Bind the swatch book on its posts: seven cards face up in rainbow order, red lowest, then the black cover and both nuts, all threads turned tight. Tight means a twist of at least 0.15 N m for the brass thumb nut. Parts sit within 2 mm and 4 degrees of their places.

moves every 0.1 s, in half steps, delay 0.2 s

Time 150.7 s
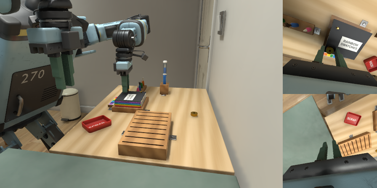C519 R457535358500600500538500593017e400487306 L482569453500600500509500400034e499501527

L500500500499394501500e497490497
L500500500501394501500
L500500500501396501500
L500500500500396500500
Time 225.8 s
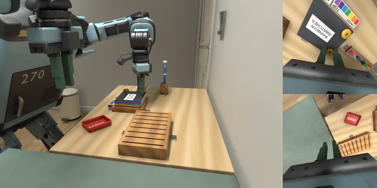C519 R457534358500600500538500593017e400488306 L499570450500600500481500598023e499498525

L501504501500602500500
L501504501500604500500e500502503
L500504500500606500500
L500506500500606500500
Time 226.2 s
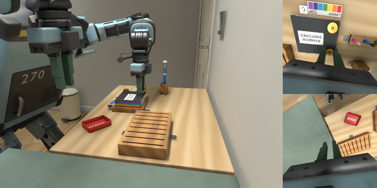C519 R457534358500600500538500593017e400488306 L499570450500600500549500587023e499499526

L500506500500606500500e501506496
L499506499500606500500
L499506499500606500500
L499506499500606500500e501504496
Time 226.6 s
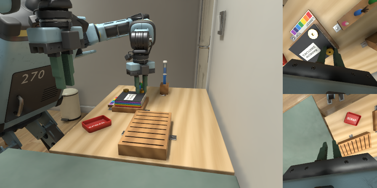C519 R457534358500600500538500593017e400488306 L499570450500600500596500527023e499500526

L497506500500606500500
L497506500500606500500
L497506500500606500500e501506499
L497506500500606500500
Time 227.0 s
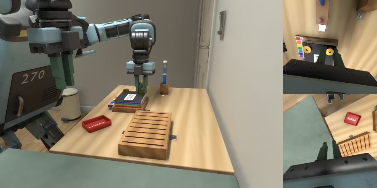C519 R457535358500600500538500593017e400488306 L499570450500600500587500451023e500501526

L497506500500606500500e500500500
L496506501500598500500
L496506501500588500500
L496506501500578500500
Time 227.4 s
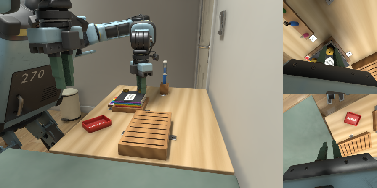C519 R457535358500600500538500593017e400488306 L499570450500600500528500404023e500501526

L496506501500566500500
L497506503500546500500e500500497
L500506503500526500500
L501506501500518500500
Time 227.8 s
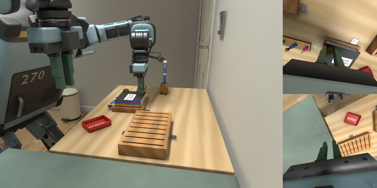C519 R457534358500600500538500593017e400488306 L499570450500600500478500402024e500502526

L501506501500516500500
L503506500500516500500
L503506500500514500500
L503506500500510500500
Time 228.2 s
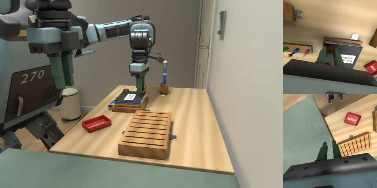C519 R457534358500600500538500593017e400487306 L499570450500600500467500406024e500502526

hold
hold
L500500500500500500500
hold
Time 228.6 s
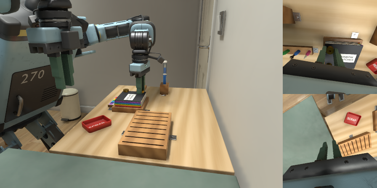C519 R457534358500600500538500593017e400487306 L499570450500600500464500407024e500502526

hold
hold
L501500499500500500516
hold
hold
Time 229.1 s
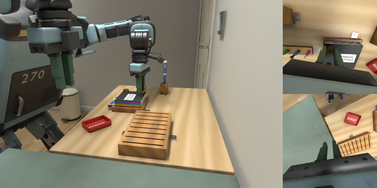C519 R457534358500600500538500593017e400487306 L499570450500600500464500407024e500502526

hold
L500496500
L501486501500504500500
L500468503
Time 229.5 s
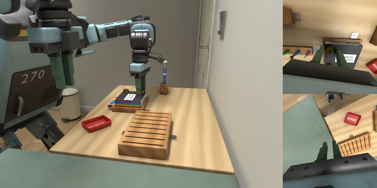C519 R457534358500600500538500593017e400487306 L499570450500600500464500407040e500502526

L497444506
L487430513
L475426531e478470534
L464432546e471472544
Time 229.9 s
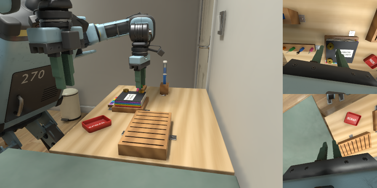C519 R457534358500600500538500593017e400487306 L498559451500600500463500407040e498498529

L458442552e468482553
L458454552e468490550
L465464544e471492541
L472472534
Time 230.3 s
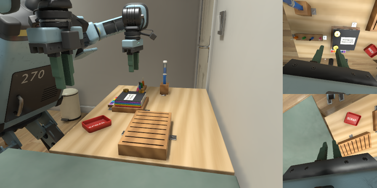C519 R457534358500600500538500593017e400487306 L489546462500600500463500407040e491494539

L482482524
L489490514
L494496506
hold
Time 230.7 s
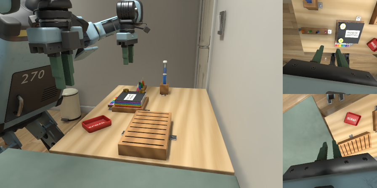C519 R457534358500600500538500593017e400487306 L485541468500600500462500407040e487493545

hold
hold
hold
hold
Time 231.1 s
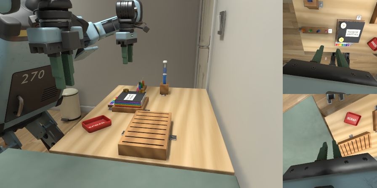C519 R457534358500600500538500593017e400487306 L485541468500600500463500407040e487493545

hold
hold
hold
hold
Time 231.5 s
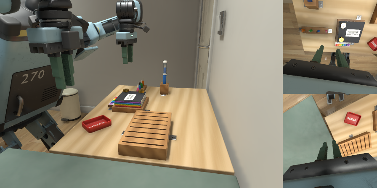C519 R457534358500600500538500593017e400487306 L485541468500600500463500407040e487493545

done
